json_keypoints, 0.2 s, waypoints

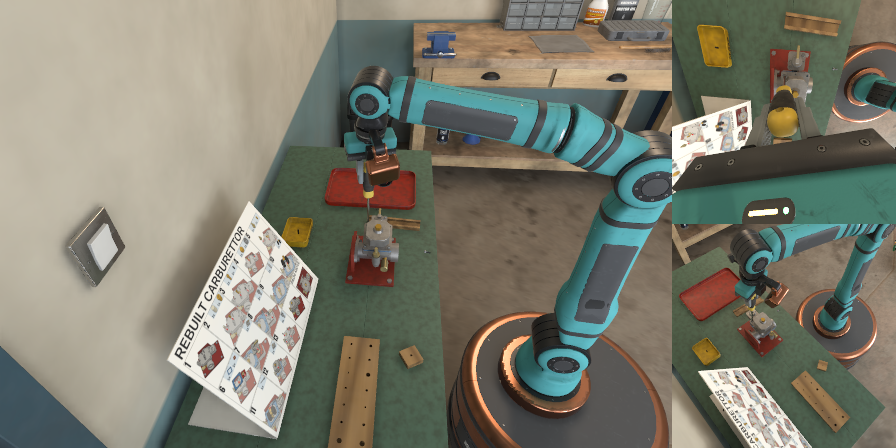R 623 69 286, 5 -9 -99, -84 -54 1, 31. Camera 338 846 871, 33 -67 -66, -91 -41 -4
{"arm": {"points": [617.1, 80.4, 405.6, 644.7, 82.9, 286.1, 601.5, 55.3, 286.5]}}

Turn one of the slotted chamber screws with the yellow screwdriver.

{"arm": {"points": [628.0, 74.2, 414.0, 644.0, 78.5, 293.4, 612.4, 51.2, 295.4]}}
